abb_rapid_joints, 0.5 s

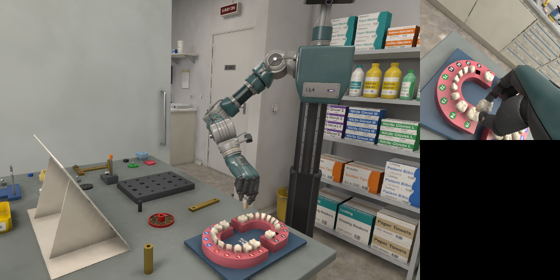R joints 18 43 -29 97 68 -62 -39, 494 -167 114, 1 0 -100, 51 86 1, 7, tips 15 31 124, 15 62 125, 7 45 63, -10 43 56, -22 42 51. Torso joints 906. Base. Camera 1257 -6 459, -92 -34 -21, -36 93 4
MoveAbsJ [18.0,42.9,-29.0,97.4,67.6,-61.5,-38.8], vmax, fine, tool0;
g_MoveTo 7.4;
Set_thumb [15.3,31.1,124.3];
Set_index [15.4,62.3,125.4];
Set_middle [6.8,44.9,63.1];
Set_ring [-10.0,43.2,55.8];
Set_little [-21.9,41.7,51.1];
Set_torso [905.8];
Set_base [0.0,0.0,0.0];

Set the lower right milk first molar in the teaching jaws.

MoveAbsJ [30.4,30.0,-38.5,87.3,67.7,-68.3,-48.2], vmax, fine, tool0;
g_MoveTo 0.0;
Set_thumb [16.0,38.7,121.4];
Set_index [17.0,54.3,123.2];
Set_middle [6.8,44.9,63.0];
Set_ring [-10.1,43.4,55.5];
Set_little [-21.5,41.8,51.2];
